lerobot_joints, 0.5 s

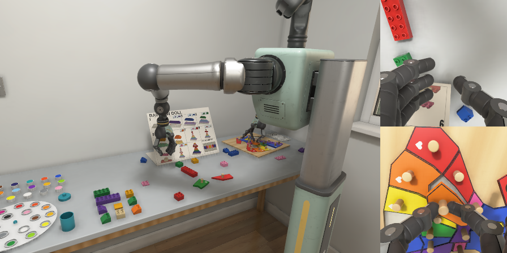R joints 68 77 -95 106 -62 -13 108, 416 -439 66, 6 1 -100, 99 14 7, 7, tips 0 -14 145, 23 82 143, 0 11 147, -23 88 141. L joints 87 35 -107 86 -69 2 36, 560 205 111, -2 -6 -100, 26 96 -7, 24, tips 0 22 145, 23 -20 146, 0 -20 147, -23 -20 147. Torso joints 783. Base. Camera -341 912 608, 68 -67 -30, -69 -72 3
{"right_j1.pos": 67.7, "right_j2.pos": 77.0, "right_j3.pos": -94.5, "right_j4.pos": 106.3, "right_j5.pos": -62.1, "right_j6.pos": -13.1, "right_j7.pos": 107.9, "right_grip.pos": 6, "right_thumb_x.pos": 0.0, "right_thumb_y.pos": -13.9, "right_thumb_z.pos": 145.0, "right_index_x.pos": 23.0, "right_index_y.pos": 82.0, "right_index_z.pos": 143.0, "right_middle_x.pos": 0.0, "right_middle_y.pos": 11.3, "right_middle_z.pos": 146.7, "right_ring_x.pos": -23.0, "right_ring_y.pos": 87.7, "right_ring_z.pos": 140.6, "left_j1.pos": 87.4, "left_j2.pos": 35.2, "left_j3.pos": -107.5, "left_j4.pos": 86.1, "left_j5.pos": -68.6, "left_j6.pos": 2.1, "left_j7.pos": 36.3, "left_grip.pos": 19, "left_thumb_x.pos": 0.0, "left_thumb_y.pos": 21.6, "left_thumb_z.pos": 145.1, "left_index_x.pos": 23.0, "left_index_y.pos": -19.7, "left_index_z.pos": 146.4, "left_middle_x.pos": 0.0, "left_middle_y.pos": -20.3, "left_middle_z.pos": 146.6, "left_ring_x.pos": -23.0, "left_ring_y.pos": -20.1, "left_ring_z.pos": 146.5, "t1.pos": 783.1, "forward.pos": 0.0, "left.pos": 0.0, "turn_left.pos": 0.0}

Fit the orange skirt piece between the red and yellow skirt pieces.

{"right_j1.pos": 65.8, "right_j2.pos": 75.8, "right_j3.pos": -95.2, "right_j4.pos": 104.3, "right_j5.pos": -59.5, "right_j6.pos": -13.6, "right_j7.pos": 107.1, "right_grip.pos": 0, "right_thumb_x.pos": 0.0, "right_thumb_y.pos": -8.4, "right_thumb_z.pos": 143.2, "right_index_x.pos": 23.0, "right_index_y.pos": 81.7, "right_index_z.pos": 143.2, "right_middle_x.pos": 0.0, "right_middle_y.pos": 2.8, "right_middle_z.pos": 143.8, "right_ring_x.pos": -23.0, "right_ring_y.pos": 87.4, "right_ring_z.pos": 140.8, "left_j1.pos": 87.4, "left_j2.pos": 35.2, "left_j3.pos": -107.5, "left_j4.pos": 86.2, "left_j5.pos": -68.6, "left_j6.pos": 2.1, "left_j7.pos": 36.3, "left_grip.pos": 19, "left_thumb_x.pos": 0.0, "left_thumb_y.pos": 21.2, "left_thumb_z.pos": 145.0, "left_index_x.pos": 23.0, "left_index_y.pos": -19.8, "left_index_z.pos": 146.4, "left_middle_x.pos": 0.0, "left_middle_y.pos": -20.2, "left_middle_z.pos": 146.7, "left_ring_x.pos": -23.0, "left_ring_y.pos": -19.4, "left_ring_z.pos": 146.5, "t1.pos": 783.1, "forward.pos": 0.0, "left.pos": 0.0, "turn_left.pos": 0.0}
